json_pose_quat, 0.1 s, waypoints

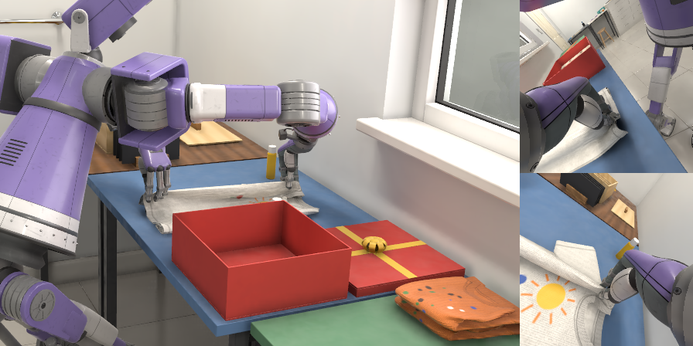R 554 -297 48, -2 -3 -100, 64 77 -4, 0, tips 15 37 125, 21 52 126, 4 51 127, -12 47 122. L 245 -81 51, -4 -3 -100, 57 82 -5, 0, tips 13 -39 125, 22 -51 126, 3 -50 125, -13 -47 122. Base. Camera -1298 -1191 753, 84 44 -32, 48 -87 6
{"right": {"position": [0.554, -0.297, 0.048], "rotation": [0.005, -0.338, -0.941, 0.017], "gripper": 0.000, "thumb": [0.015, 0.037, 0.125], "index": [0.021, 0.052, 0.126], "middle": [0.004, 0.051, 0.127], "ring": [-0.012, 0.047, 0.122]}, "left": {"position": [0.245, -0.081, 0.051], "rotation": [0.013, -0.297, -0.954, 0.021], "gripper": 0.000, "thumb": [0.013, -0.039, 0.125], "index": [0.022, -0.051, 0.126], "middle": [0.003, -0.050, 0.125], "ring": [-0.013, -0.047, 0.122]}, "base": [0.000, 0.000, 0.000]}

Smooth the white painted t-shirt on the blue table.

{"right": {"position": [0.551, -0.303, 0.055], "rotation": [0.000, -0.338, -0.941, 0.003], "thumb": [0.022, 0.084, 0.097], "index": [0.018, 0.022, 0.110], "middle": [0.005, 0.034, 0.117]}, "left": {"position": [0.240, -0.086, 0.057], "rotation": [0.022, -0.297, -0.954, 0.032], "thumb": [0.022, -0.085, 0.096], "index": [0.018, -0.023, 0.111], "middle": [0.005, -0.037, 0.118], "ring": [-0.013, -0.047, 0.121]}}
